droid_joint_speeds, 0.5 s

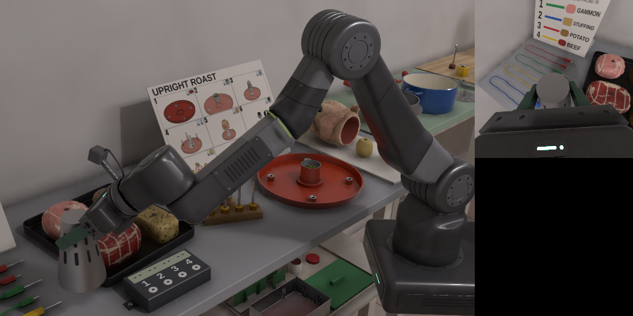R joints -27 49 74 -69 31 -89, 779 220 190, 77 -14 -63, -18 -98 0, 61. Torso joints 502. Camera 485 1054 763, 0 -89 -45, -100 -2 2

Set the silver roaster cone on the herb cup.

[0.11, -0.39, 0.58, -0.25, 0.14, 0.48, 0.52, 0.000]
